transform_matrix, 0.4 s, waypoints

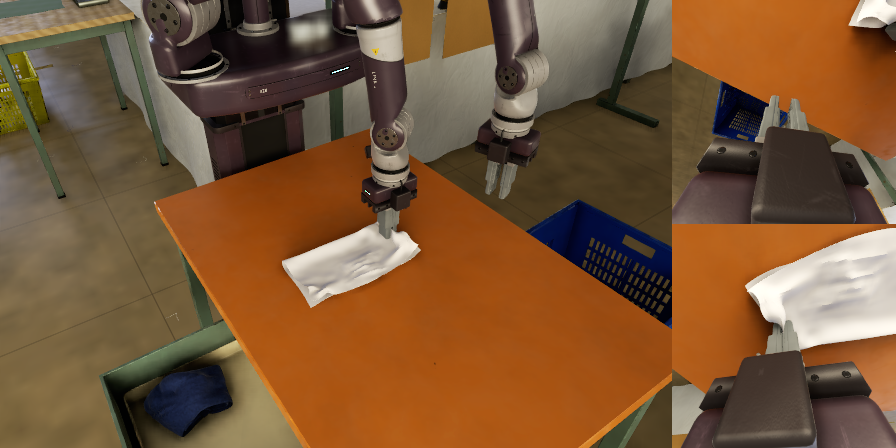R 355 45 826, 0 0 -100, -4 -100 0, 3. L 465 215 921, 0 0 -100, -94 -35 1, 16. Base. Camera 992 -461 1481, -67 41 -62, 54 84 -3
right matrix: 0.999 -0.041 -0.003 0.355 -0.041 -0.999 -0.001 0.045 -0.003 0.001 -1.000 0.826; gripper: 0.003
left matrix: 0.347 -0.938 -0.004 0.465 -0.938 -0.347 -0.003 0.215 0.001 0.005 -1.000 0.921; gripper: 0.016
base: 0.000 0.000 0.000

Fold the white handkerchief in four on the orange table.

right matrix: 0.999 -0.041 0.006 0.354 -0.041 -0.999 0.004 0.040 0.006 -0.004 -1.000 0.846; gripper: 0.000
left matrix: 0.347 -0.938 -0.004 0.464 -0.938 -0.347 -0.003 0.214 0.001 0.004 -1.000 0.921
